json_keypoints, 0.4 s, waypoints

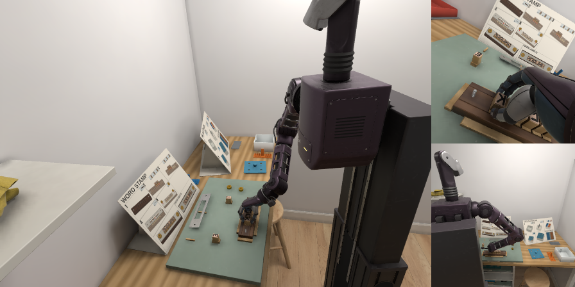R 280 -168 64, 20 23 -95, 94 -32 12, 24, tips 12 20 105, 20 56 105, 5 57 105, -9 36 47, -18 35 43. Base. Camera 324 617 835, 6 -89 -45, -99 -1 -11
{"arm": {"points": [256.6, -194.9, 178.5, 259.8, -160.6, 61.5, 301.0, -174.9, 66.6], "thumb": [12.4, 20.1, 104.6], "index": [20.0, 56.2, 105.4], "middle": [5.0, 56.9, 105.3], "ring": [-8.9, 35.7, 46.8], "little": [-18.3, 34.6, 43.1]}, "base": [0.0, 0.0, 0.000]}

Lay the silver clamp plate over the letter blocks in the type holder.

{"arm": {"points": [271.3, -201.2, 206.8, 264.1, -165.6, 88.6, 320.8, -184.5, 94.7], "thumb": [12.4, 13.2, 104.6], "index": [20.0, 66.0, 105.5], "middle": [5.1, 65.8, 105.5], "ring": [-8.9, 34.7, 50.9], "little": [-17.5, 33.4, 49.0]}, "base": [-0.1, 0.0, 0.000]}
